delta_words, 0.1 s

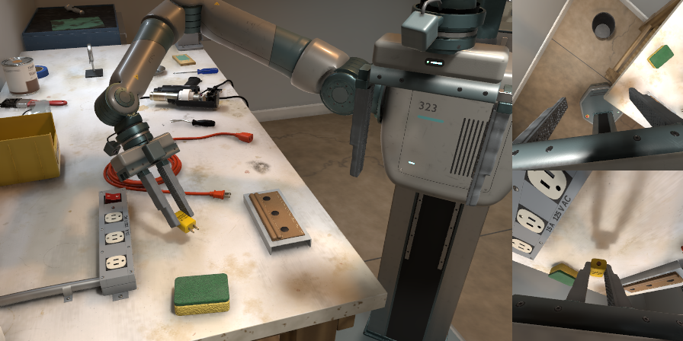R -151 546 738, 48 79 -38, 62 0 79, 28. L 195 287 470, 0 100 0, -88 0 47, 128. Camera 1510, 0 51 86, 100 -1 0

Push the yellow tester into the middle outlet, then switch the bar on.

R left 10 up 32 near 2 tipaway 6 ccw 6 tipleft 7 close 28 L right 0 tipaway 0
